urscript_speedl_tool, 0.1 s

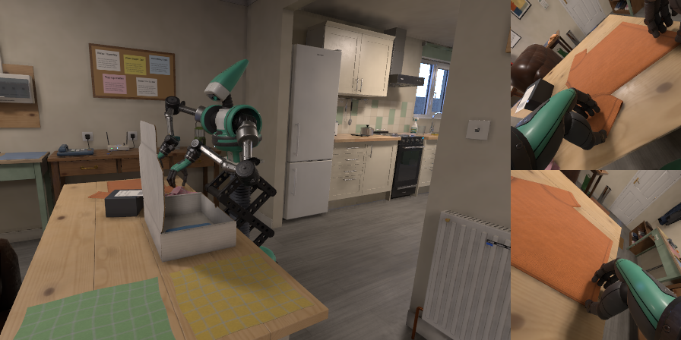R -561 384 1559, 0 100 0, -88 0 -47, 36, tips 15 21 124, 21 73 125, 4 73 125, -12 73 122, -27 75 109. L -382 383 1393, 0 100 0, 88 0 47, 36, tips 15 -21 124, 21 -72 126, 4 -73 125, -12 -73 122, -27 -75 109. Base. Camera 1205, 1 21 98, 100 -3 0

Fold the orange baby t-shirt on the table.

speedl(in_tool([-0.001, 0.000, 0.016, 0.00, 0.00, 0.00]), a=5) # right
rq_move(157) # right
set_thumb([0.000, 0.000, 0.000]) # right
set_index([0.000, 0.000, 0.000]) # right
set_middle([0.000, 0.000, 0.000]) # right
set_ring([0.000, 0.000, 0.000]) # right
set_little([0.000, 0.000, 0.000]) # right
speedl(in_tool([0.001, 0.000, 0.012, 0.00, 0.00, 0.00]), a=5) # left
rq_move(158) # left
set_thumb([0.000, 0.000, 0.000]) # left
set_index([0.000, 0.000, 0.000]) # left
set_middle([0.000, 0.000, 0.000]) # left
set_ring([0.000, 0.000, 0.000]) # left
set_little([0.000, 0.000, 0.000]) # left
set_base([0.000, 0.000, 0.00])
